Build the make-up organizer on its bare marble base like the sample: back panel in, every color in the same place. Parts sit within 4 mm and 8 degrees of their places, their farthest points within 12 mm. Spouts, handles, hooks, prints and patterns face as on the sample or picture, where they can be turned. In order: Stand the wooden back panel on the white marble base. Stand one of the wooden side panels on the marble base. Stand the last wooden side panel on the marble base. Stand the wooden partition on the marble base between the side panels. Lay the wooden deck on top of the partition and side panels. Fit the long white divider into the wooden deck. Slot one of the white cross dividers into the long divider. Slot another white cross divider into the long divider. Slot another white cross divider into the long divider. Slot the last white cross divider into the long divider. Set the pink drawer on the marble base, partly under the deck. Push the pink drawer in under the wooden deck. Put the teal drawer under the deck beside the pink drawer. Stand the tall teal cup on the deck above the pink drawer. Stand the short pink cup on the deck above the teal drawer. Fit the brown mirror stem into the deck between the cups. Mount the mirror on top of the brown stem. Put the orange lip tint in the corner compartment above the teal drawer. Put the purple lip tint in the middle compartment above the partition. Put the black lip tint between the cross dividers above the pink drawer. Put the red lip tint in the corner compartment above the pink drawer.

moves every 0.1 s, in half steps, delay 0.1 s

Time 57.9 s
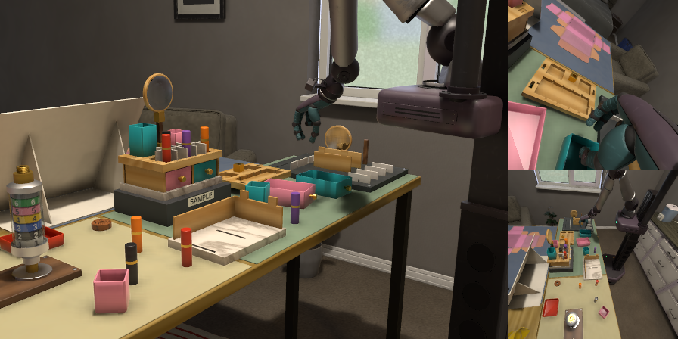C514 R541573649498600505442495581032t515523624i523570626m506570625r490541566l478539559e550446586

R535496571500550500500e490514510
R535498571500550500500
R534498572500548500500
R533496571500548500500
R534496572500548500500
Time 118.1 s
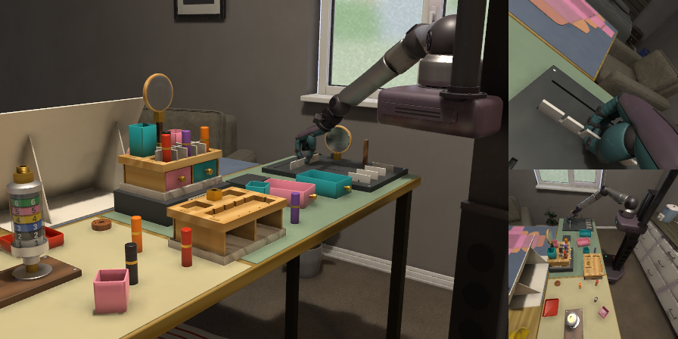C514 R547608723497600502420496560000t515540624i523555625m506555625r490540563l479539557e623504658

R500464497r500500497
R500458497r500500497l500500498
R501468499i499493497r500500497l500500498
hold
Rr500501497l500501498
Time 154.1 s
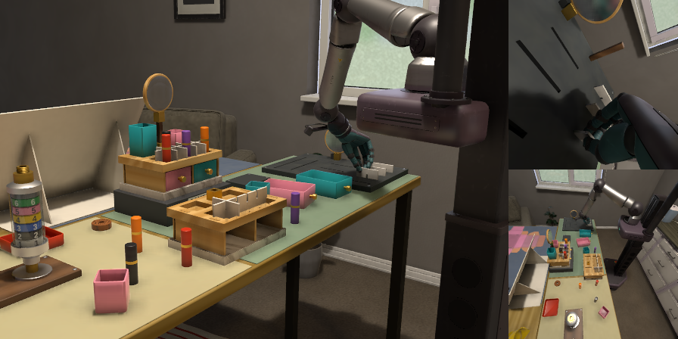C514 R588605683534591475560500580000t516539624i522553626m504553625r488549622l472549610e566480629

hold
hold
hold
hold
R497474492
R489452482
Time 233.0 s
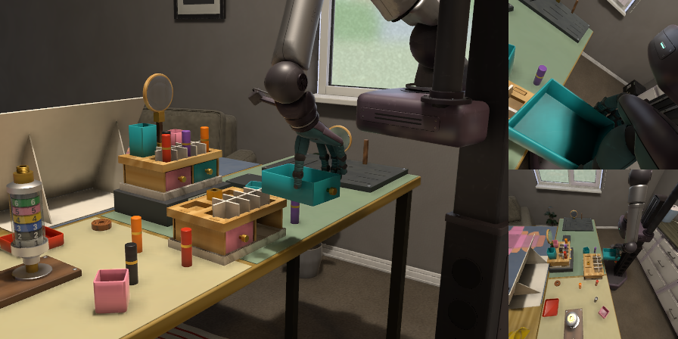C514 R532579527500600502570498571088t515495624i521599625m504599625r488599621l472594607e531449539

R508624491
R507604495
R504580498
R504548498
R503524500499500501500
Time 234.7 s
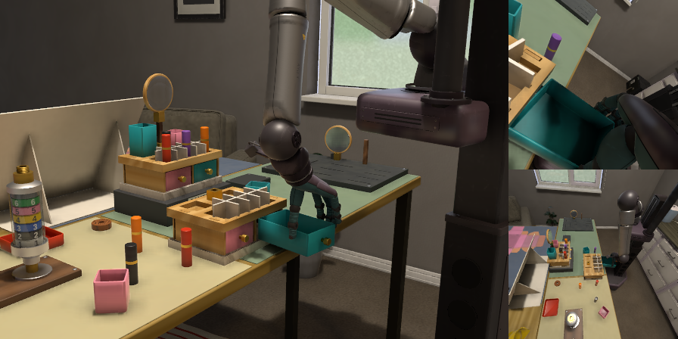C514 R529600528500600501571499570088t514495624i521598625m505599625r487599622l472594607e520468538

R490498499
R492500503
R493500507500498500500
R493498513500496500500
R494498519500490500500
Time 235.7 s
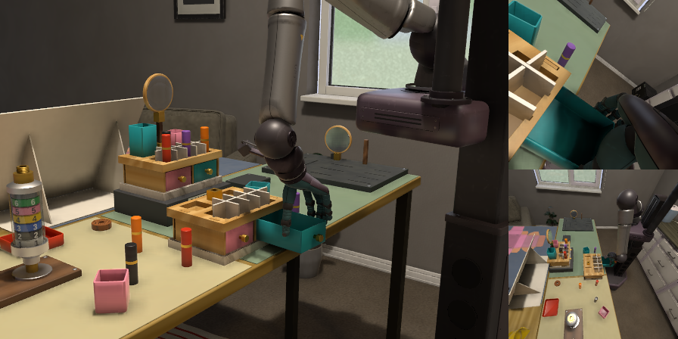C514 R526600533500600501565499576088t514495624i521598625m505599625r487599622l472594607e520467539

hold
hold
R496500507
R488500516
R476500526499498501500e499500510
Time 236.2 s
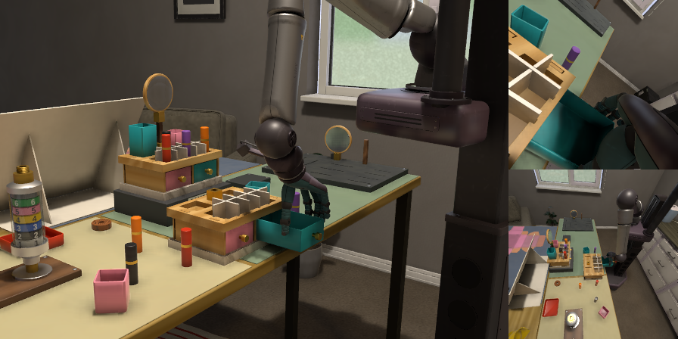C514 R525600535500600502562499578088t514495624i521598625m505599625r487599622l472594607e520467539

R464500533
R459500536
R460502534
R469502528
R477502519
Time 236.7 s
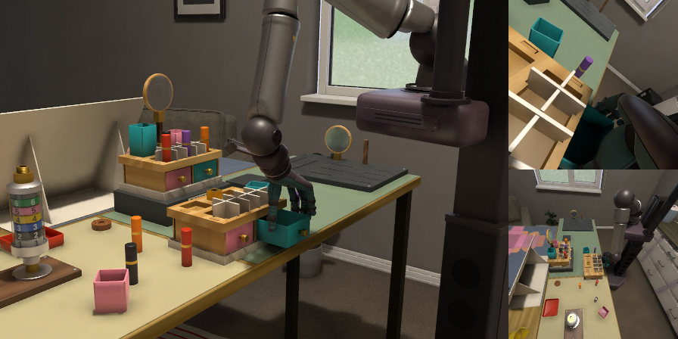C514 R517601541500600501562500579088t514495624i521598625m505599625r487599622l472594607e519467543

R486500512501500501500
hold
hold
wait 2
R503500500t500515501i500491501m500495500r500497501
Rt500499500i500499500m500499500r500499500
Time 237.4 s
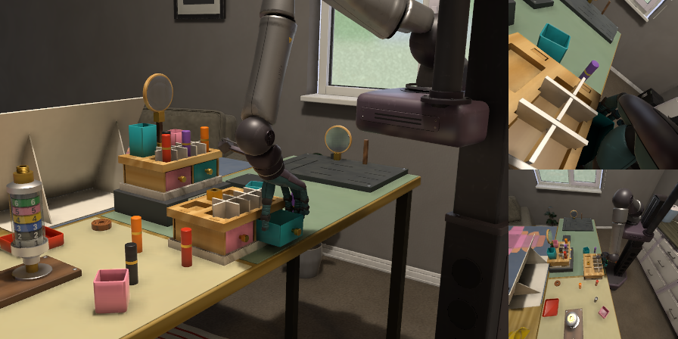C514 R515601543499600501562500579088t514495624i521598625m505599625r487599622l472594607e519468545

Rt500498500i500502500m500502500r500502500l500502499
Rt500497500m500505500r500504500l500504498
Rt500496499i500503500m500508500r500505500l500510495
Rt501496499i500506499m500506500r500506500
hold
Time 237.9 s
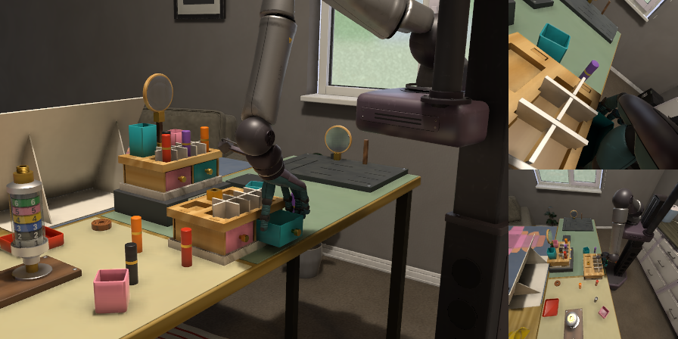C514 R515601543499600501562499579096t514489623i521603625m504606625r487604622l472602604e519468545

Rt501499500i500503499
hold
hold
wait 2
R514498491
R532498478
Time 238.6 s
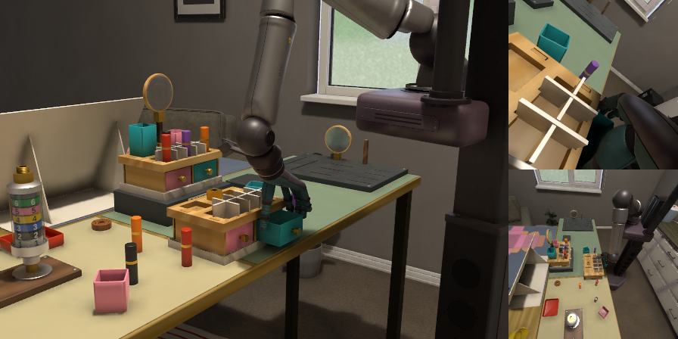C514 R515601543499600501562499579096t515487623i521606624m504607625r487607622l472604602e519468545

R554498457499500499500
R573500439e507498454
R566504422
R539510408
R502514409499502499500
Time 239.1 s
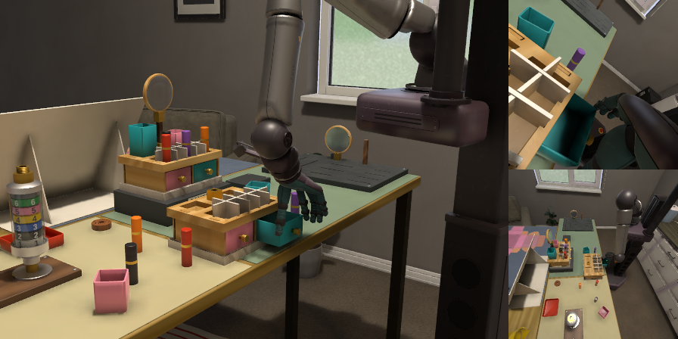C514 R524601534500600501562499579096t515488623i521606624m504607625r487607622l472604602e520467539

R470516426
R453514459
R445508498
R440502529e492510520
R435500546
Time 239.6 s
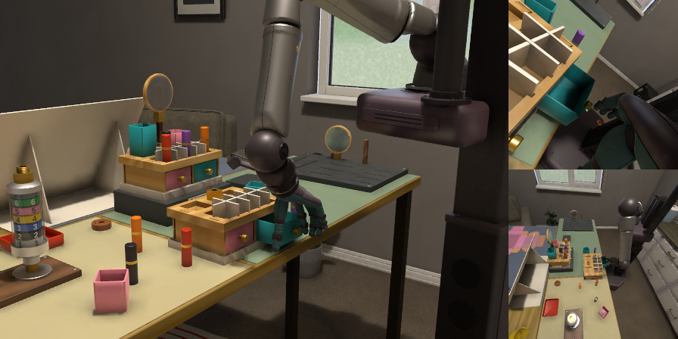C514 R520604522501600500562499578096t515488623i521606624m504607625r487607622l472604602e518474533

R440498548
R449500540
R466498531
hold
hold
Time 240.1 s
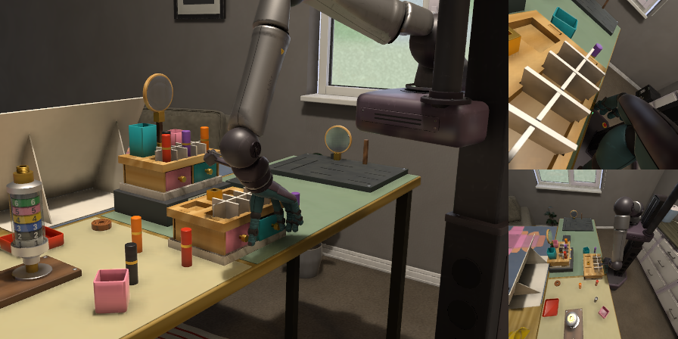C514 R508604530501600500562499578096t515488623i521606624m504607625r487607622l472604602e516475540

hold
hold
R515496489t500505502i500492502m500495500r500495500l500497502
R527490479i500490501
R527476479t500504501i500492501m500495500r500495500l500497502
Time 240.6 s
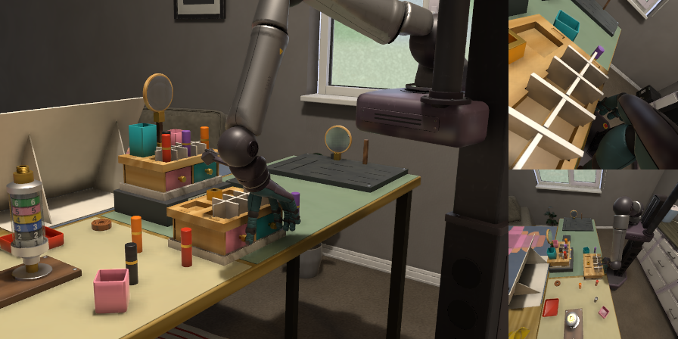C514 R509604530500600500562500578095t515491624i521599625m504603625r487603622l472602603e517474539

R518460487t500506500i500495500m500495500r500495500l500496502
R507446495i500495500m500495500r500495500
R503440500t500505500i500495500m500495500r500495500l500497501e519452506
R501454501t500505500i500495500m499495500r500495500l500499501
Rt500506500i500495500m499495500r500495500
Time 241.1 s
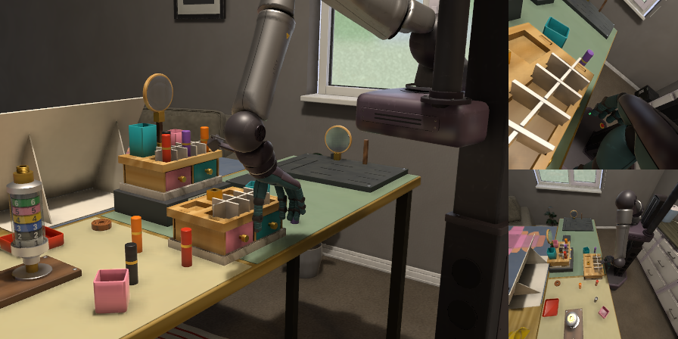C514 R510595528500600500562500578081t515498624i521592625m504596625r487596622l472597606e519468540

Rt500506500i500495500m500495500r500495500l500491504
Rt500506500i500495500m500495500r500495500l500499501
R503498500t500506500i500495500m500495500r500495500l500498501
Rt500505500i500495500m500495500r500495500l501495501
Rt500505500i500495500m500495500r500495500l500495502
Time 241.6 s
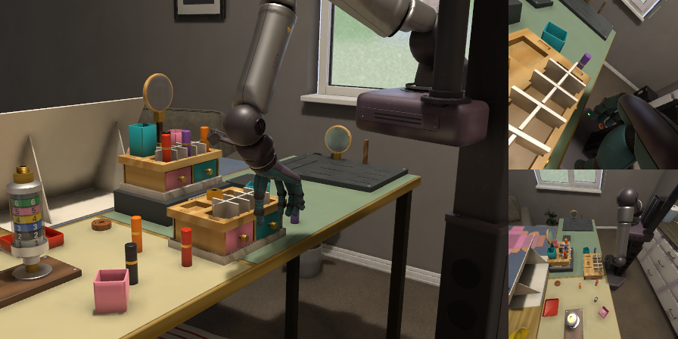C514 R511593528501600500562499578063t515508624i521583625m504588625r487587622l472592608e520465540

Rt500505500i500495500m500495500r500495500l500495501
Rt500505500i500495500m500495500r500495500l500494500
Rt500503500i500497500l500495500
Rt500497501i501505502m500501501r500494499
Rt500488501i501513502m501510501r500481491l502487500
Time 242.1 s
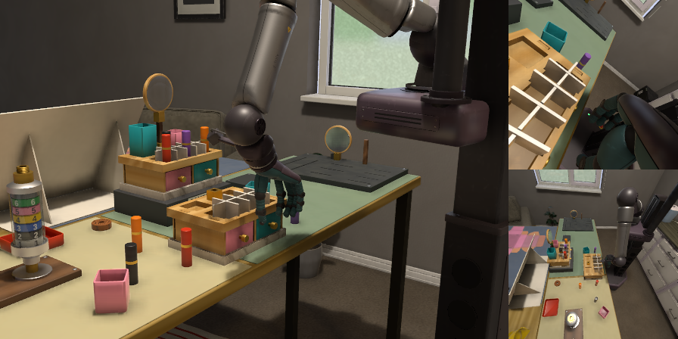C514 R511593528501600500562500578052t515513624i521577625m504582625r487581622l472584609e520465540

Rt500484501i502523500m502518501r502462470l505467489
Rt500483499i502521497m502520499r503465453l507456465
Rt500486498m501515499r502480460l504470454
Ri501505498m501508499l502489466
hold
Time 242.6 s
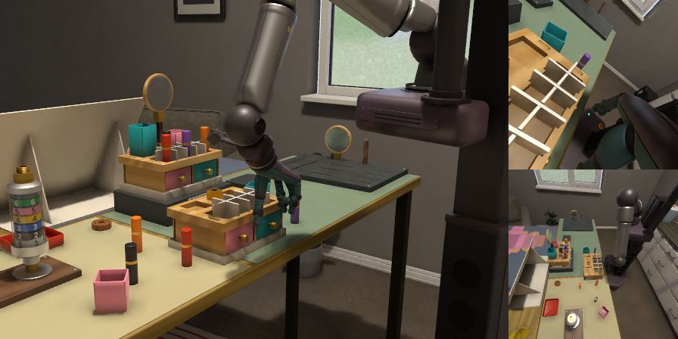C514 R511593528501600500562499578096t515490624i523601626m506606626r490539572l479538565e520465540

Rr500500498l500502495
R503492503t500508501i500494500m500491500r500501495l500501496
R500474508500498500500i500493500m500488500
R500454524500494500500t500508501m500489500
R496440548500490500500t500505500m500496500
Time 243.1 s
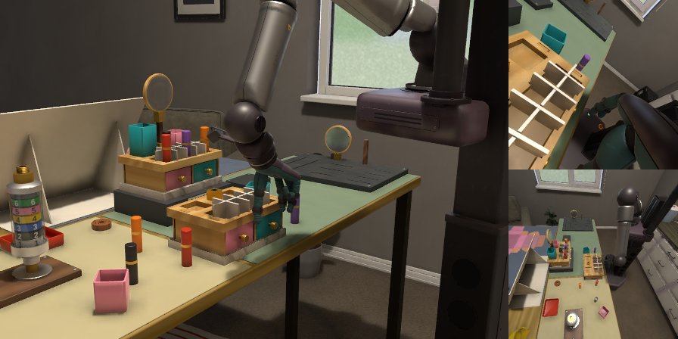C514 R510591529501600500562499578085t515496624i523594626m506597626r490540566l479539559e521464540

R495436577500484500500t500505501i500501500m500499500
R491444604500480500500t500502500i500500499m500499500
R489456621500478500500t500506501i500498500m500497500
R488468631501478501500t500512501i500494501m500493500r500500497l501501498e532456554
R487478635501478501500t500499500i501500500m500501500r500501500l501500500e529464551
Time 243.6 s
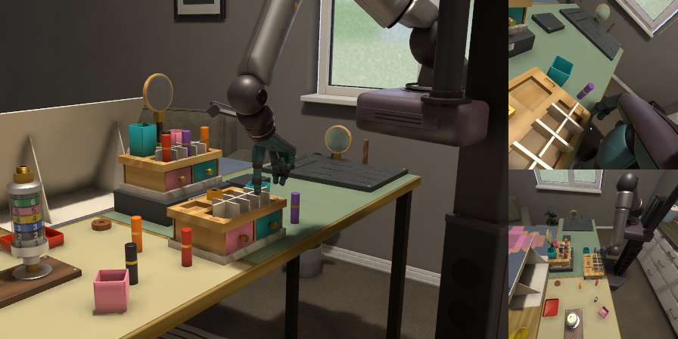C514 R508580549500600500551500586072t515505625i523592626m506591626r490540565l479539559e528451552

R487484635501476501500m500503500r500500501l500500501
R488490636500476500500i500503499m500504500
R488496636500476500500
R488506633501478501500
R491520622501482501500
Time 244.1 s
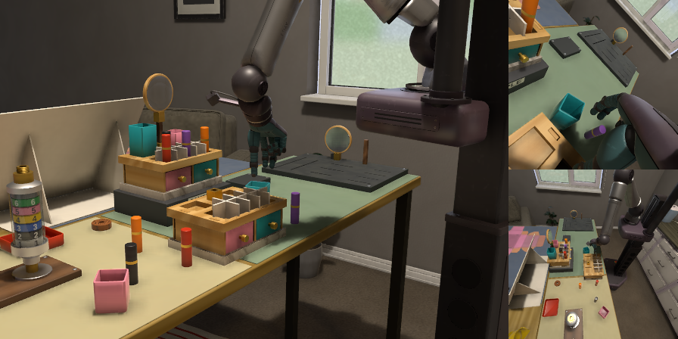C514 R505578575500600500537500593078t515501625i524593625m506594626r490540566l478539560e532447562

R493534599501488501500
R497546565
R500546535e473536505
R501532514e479526497
Re488514495
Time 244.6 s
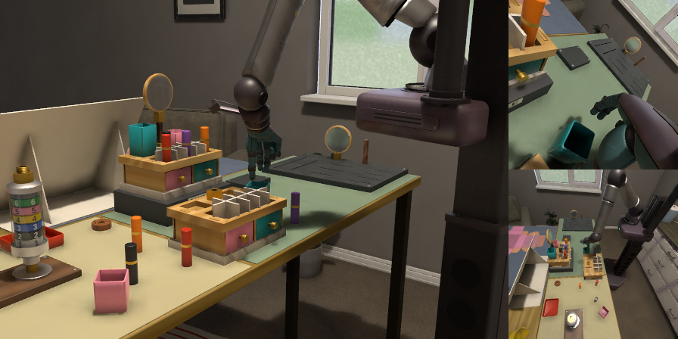C514 R503586591500600500531500595078t515501625i524593625m506594626r490540566l478539560e529453569

hold
hold
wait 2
R503520500500498500500t500501499i500496500m500497499
R503540500499496499500t500502499i500495500m500495499
R501550499t500503500i500495500m500495500
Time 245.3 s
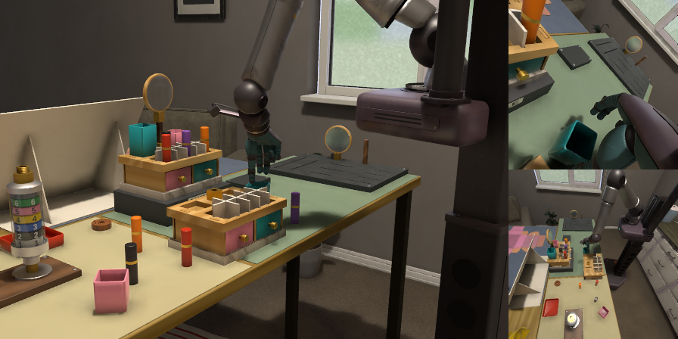C514 R503588591500600500530500595076t515501625i523591625m506592625r490540566l478539560e527455569

R501546499t500505500i500495500m500495500
Rt500506500i500495500m500495500
R504514498i500495500m500495500
Rt500505500i500495500m500495500
Rt500505500i500495500m500495500
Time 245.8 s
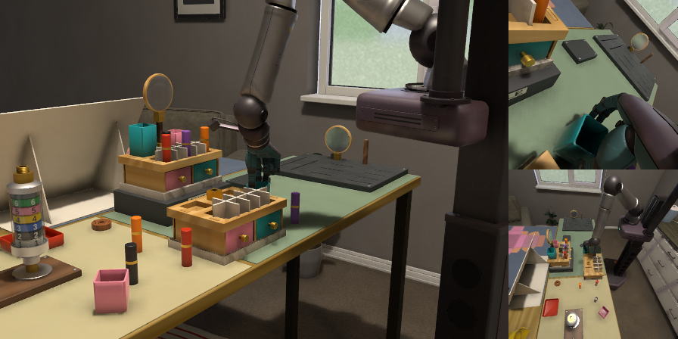C514 R503596591500600500529500596061t515508624i523584625m506584625r490540566l478539560e524460569

Rt500505500i500495500m500495500
Rt500504500i500495500m500495500
Rt500504500i500495500m500495500
Rt500501500i501500500m500500501
Rt500507500i500498500m500499500r500500499l501500499
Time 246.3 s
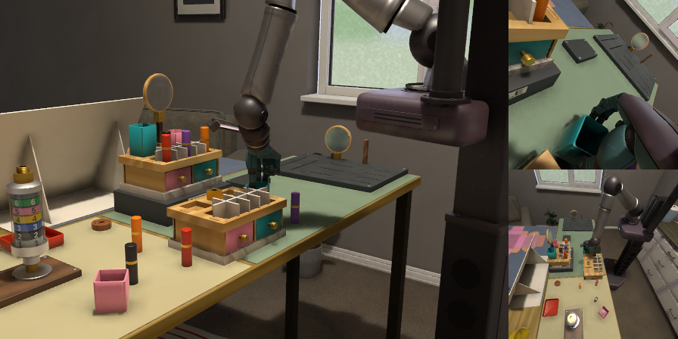C514 R503596591500600500529500596051t515512624i524578625m506578625r490540566l478539560e524460569

Rt500513499i499496500m500496499r500500497l501500497
Rt501515498i499493499m500494498
R503498500r500500497l501500497
R503490500t501515498i500491499m500491498r500500497l501500497
R503480500r500500497
R503470500i499491499r500500497l500500498
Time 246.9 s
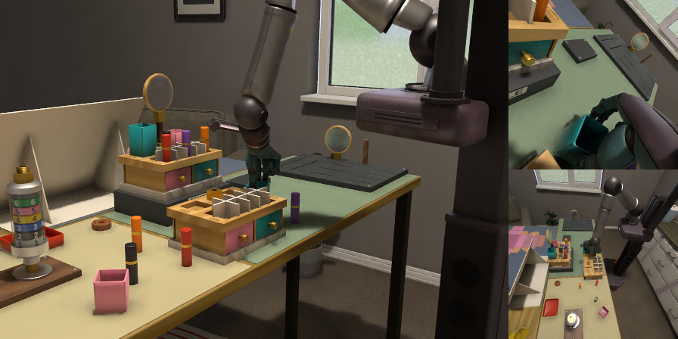C514 R503595591500600500529500596049t515514624i524578625m507578625r490540562l479539555e525459569

R503466500m499492498r500500497l500500498
R503472500
Rr500501498l500501498
hold
hold
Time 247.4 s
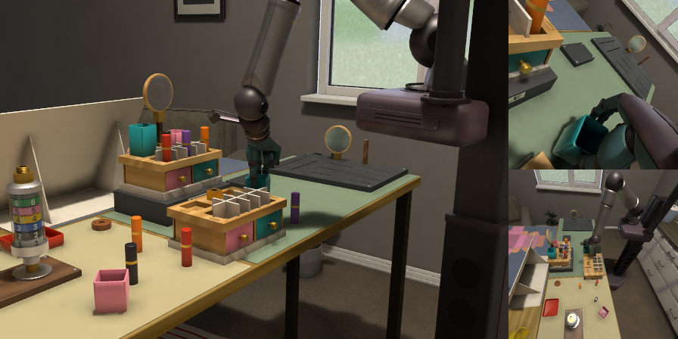C514 R503590591500600500529500596049t515514624i523578625m506578625r490540559l479540553e527456569

Rr500501499l500501499
hold
R503486500
R503462500r499501499l500501499
R500432497500504500500
R497406492499510499500
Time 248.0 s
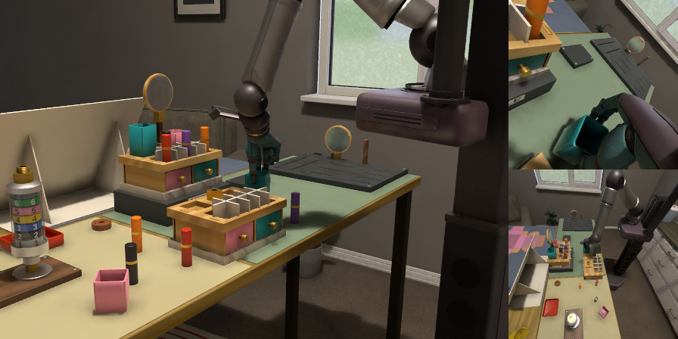C514 R503586591500600500529500596049t515514624i523578625m506578625r490542556l478542551e530452570

R489390482496514499500r500502499e558432496
R479382470496518499500
R467388453496520499500
R452402434494522497500
R440426417494522497500
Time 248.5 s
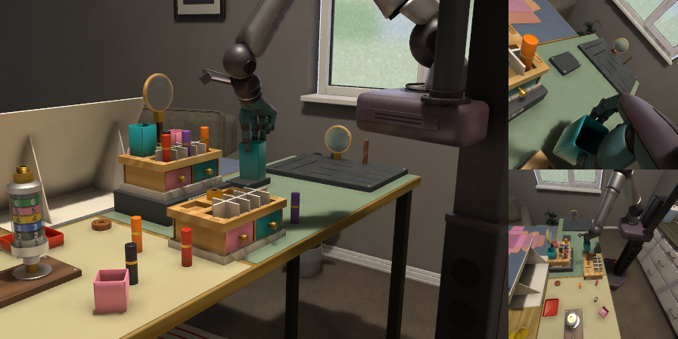C514 R499565585501600498540502592049t515514624i523578625m506578625r490543556l478542550e539441569

R430452405494520497500
R425478398493520499500
R424498394494520500500
R422512395494522500500e438562459
R424522394494522500500e434572453
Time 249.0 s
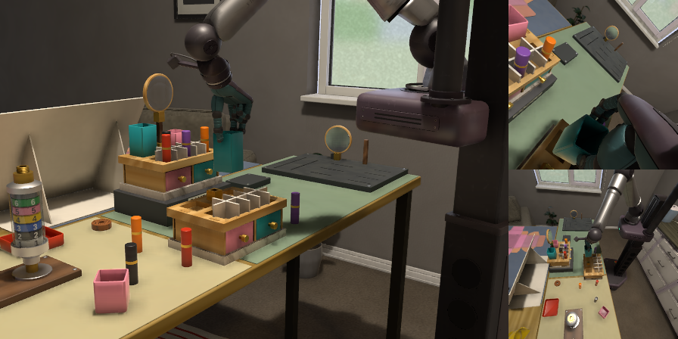C514 R482559563501600493554505584049t515514624i523578625m506578625r490543556l478542550e532447562

R428532401494520500500e437578453
R437540412496514502500
R452548431497510500500
R470552456
R486544476
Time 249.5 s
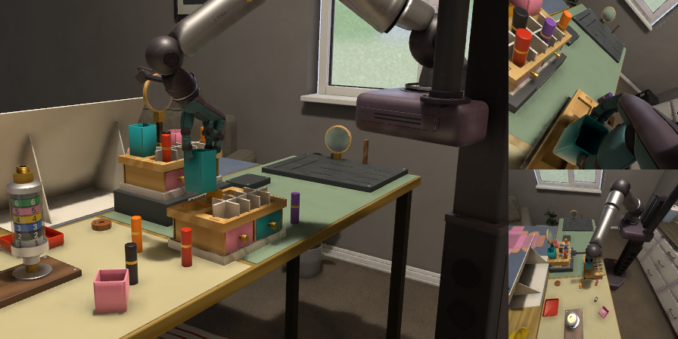C514 R470566547501600491562507578049t515514624i523578625m506578625r490543556l478542550e523460555

R497526492
R501510499
hold
hold
hold
R503498500
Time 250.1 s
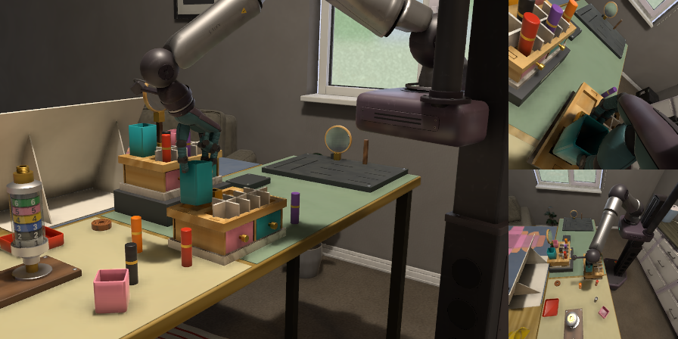C514 R469571546501600490563507577049t515514624i523578625m506578625r490543556l478542550e520465553

R503502500499498501500
R503508500
R503508500499498501500
R501506501
R502502504
R502500507
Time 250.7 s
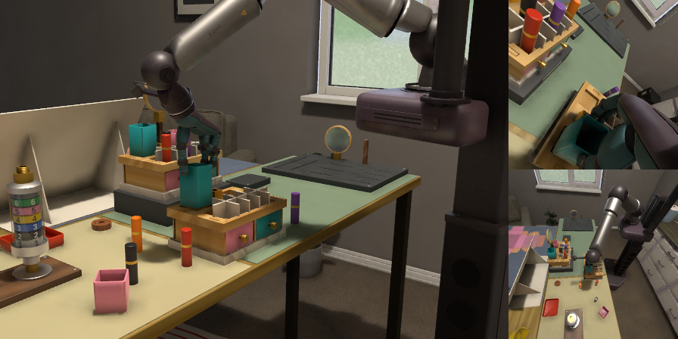C514 R468573546500599490562508578049t515514624i523578625m506578625r490543556l478542550e519466554

hold
R503500506
R503502500501500501500
R504504496507500501500
R504506490510500501500
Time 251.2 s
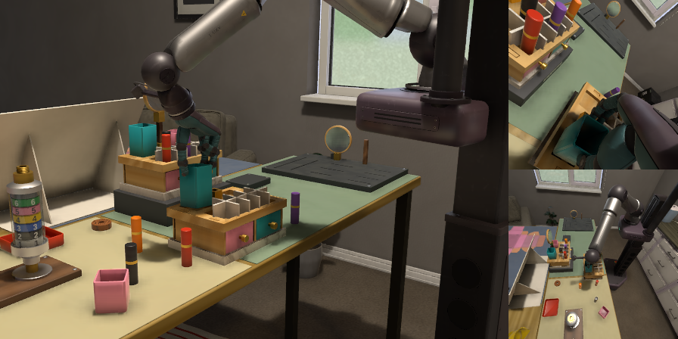C514 R468573546500600490562508578049t515514624i523578625m506578625r490543556l478542550e519466554

R505506486514500502500
R505506486514500502500
R505508486511500502500
R504508490507500501500
R504510496
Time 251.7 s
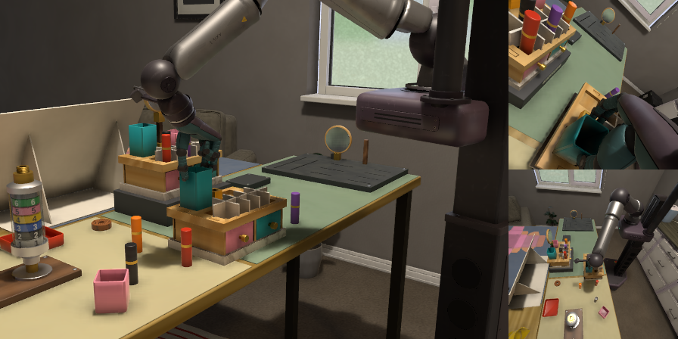C514 R469575544499600499562502578049t515514624i523577625m506578625r490543556l478542550e518468549

R503508500
hold
R503502500
hold
hold
R503498500
Rm501493499
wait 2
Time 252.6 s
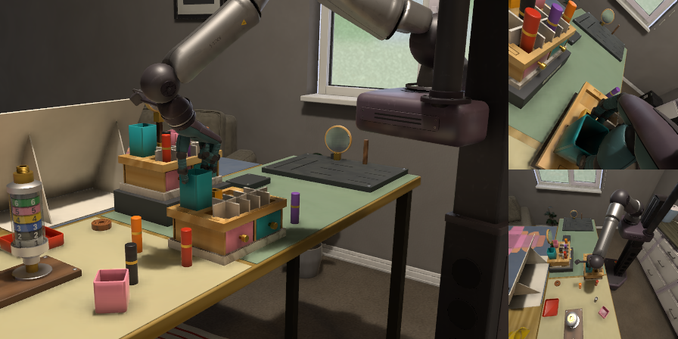C514 R469576544499600500562501578049t515514624i523577625m506578625r490543556l478542550e518469548

R503498500
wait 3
Rt500514498i499493499m500493499
R503500500t500506500i500497500m500497500
Rt500499500i500501500m500501500
Rt500497500i500503500m500503500
Rt500496500i500505500m500505500
Rt500488500i500513500m500513500r500499502l500499501
R504500498t500488500i500513500m500513500r500498506l501498505
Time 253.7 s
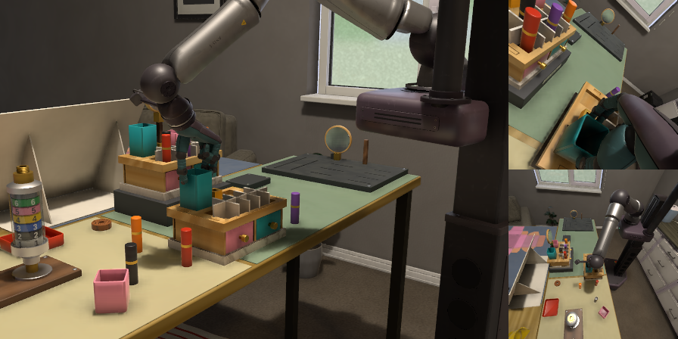C514 R469576544499600500562501578057t515510624i524582626m507582625r490543556l478542550e518469548

Rt500492500r500498504l500498504
Rr500497504l501499506
R503498500m499501500r500498504
Rl501499504
R503482500l500500502
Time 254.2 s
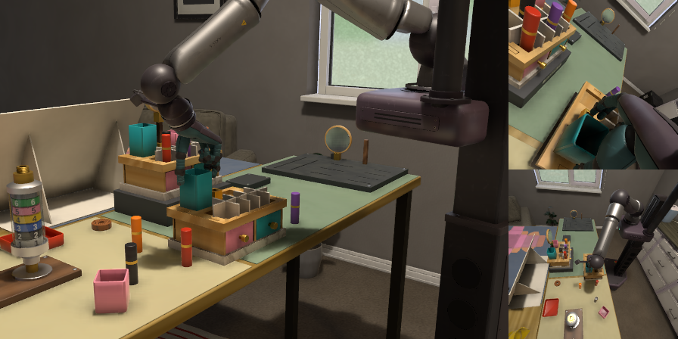C514 R469576544499600500562501578079t515500625i524593626m506594625r490539564l479539558e518469548

R501460499500498500500r500500502
R495444482500490500500l500500501
R487440461500478500500r500501501
R482452445500466500500r500501501
R479468440500458500500
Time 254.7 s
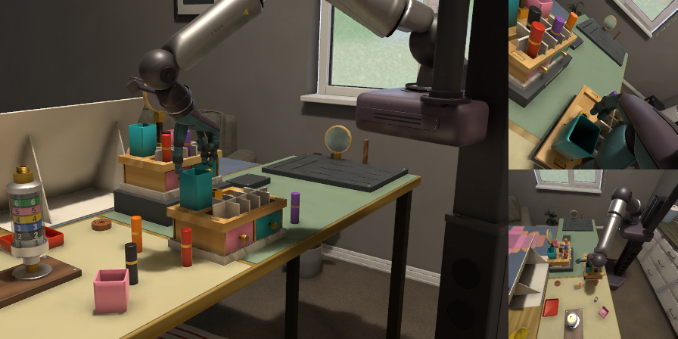C514 R467567539499600499554501584079t515500625i524593626m506594625r490540566l478539560e520465546

R479482443501454501500
R479492446501452501500
R481496447500450500500
R482500445500450500500e504500463
R482502445500450500500
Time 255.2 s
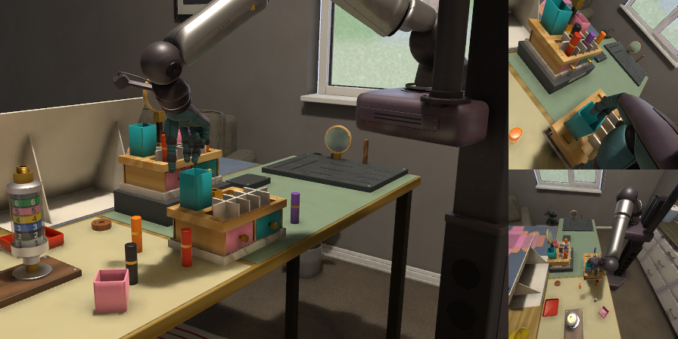C514 R462565528500600499523501597079t515500625i524593626m506594625r490540566l478539560e521464540

R481504444500450500500
R481504447500450500500
R481506447500452500500
R481506447501452501500
R481508447501452501500
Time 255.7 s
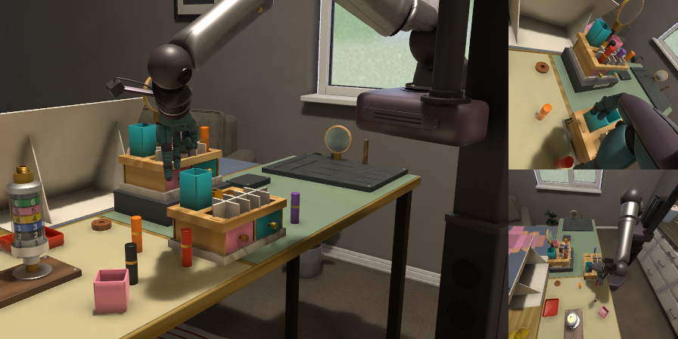C514 R457567517500600499488501599079t515500625i524593626m506594625r490540566l478539560e522464534

R481508447501450501500
R481510447499450501500
R481510447499450501500
R482510448499450501500
R482510448500450500500e504506481
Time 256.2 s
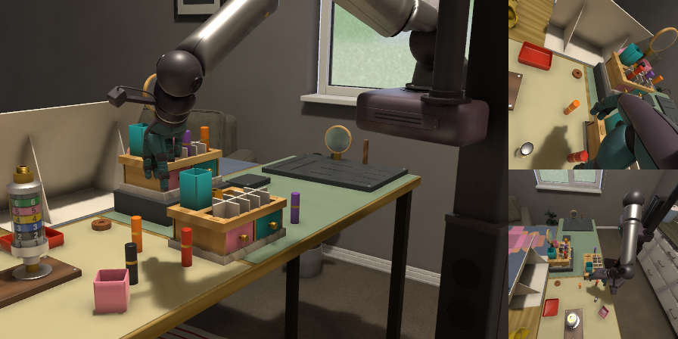C514 R453569507500600500457500590079t515500625i524593626m506594625r490540566l478539560e522465531

R482510448500452500500
R481512447500452500500
R480512448499452501500
R481514450499450501500
R483514451499450501500
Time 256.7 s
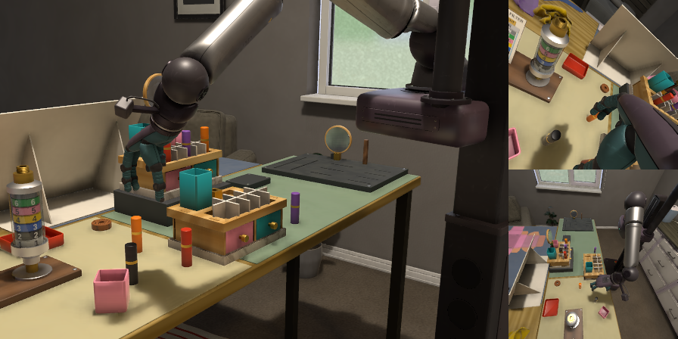C514 R448572495500600500427500568079t515500625i524593626m506594625r490540566l478539560e522467529

R484516450500450500500
R484518450500452500500
R481520450500452503500
R483520451499452501500
R483522451499450501500
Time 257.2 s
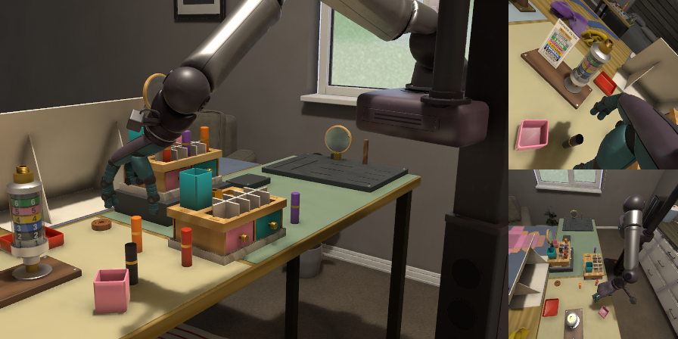C514 R445575486500600500409500542079t515500625i524593626m506594625r490540566l478539560e521470528

R483524454500450500500
R483528457499450501500
R484534455499452501500
R484544455499454501500
R484562455500458500500e484568488
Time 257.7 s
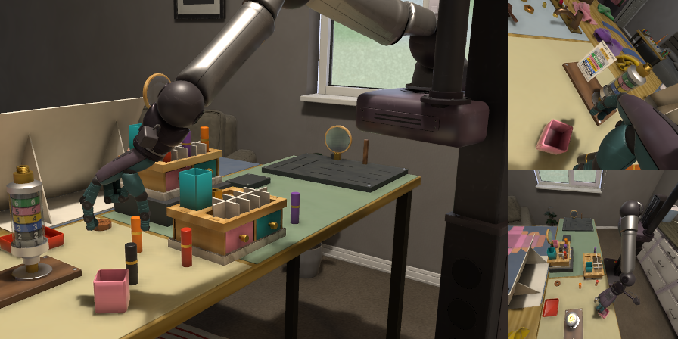C514 R441581476500600500400500508079t515500625i524593626m506594625r490540566l478539560e518476529

R487568464499470501500e485572484
R493568475e491566481
R500550489e495546485
R503528497
hold
